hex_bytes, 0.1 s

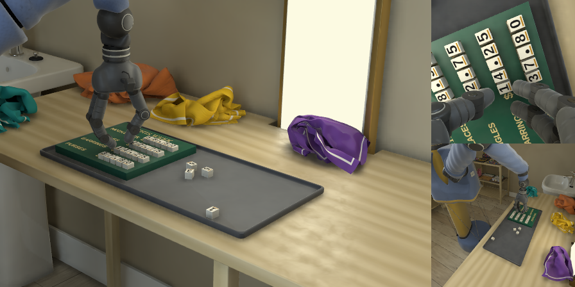R -206 570 1514, 0 100 1, -91 0 -42, 22, tips 0 -23 177, 15 21 178, -15 21 178. Base. Camera 629, 1 36 93, 100 -2 0

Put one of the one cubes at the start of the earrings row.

81A80962C800800800DB3800800800800800800800800800800800800
